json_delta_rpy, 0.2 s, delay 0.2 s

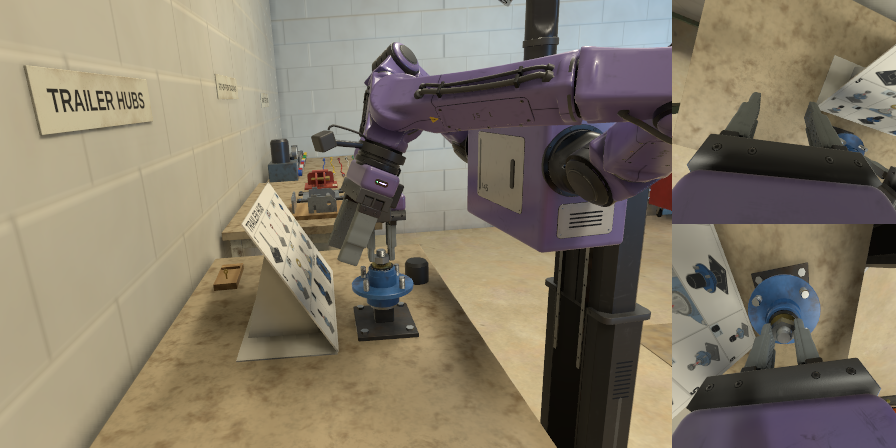R 396 46 155, 0 -1 -100, -100 8 0, 29. L 500 277 254, 42 3 -90, 7 -100 0, 63. Base. Camera 578 896 461, -11 -96 -26, -99 13 -7

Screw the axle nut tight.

{"right": {"position": {"x": -0.2, "y": -0.4, "z": 0.0}, "rotation": {"roll": -0.1, "pitch": 0.0, "yaw": 0.6}, "grip": 0.46}}
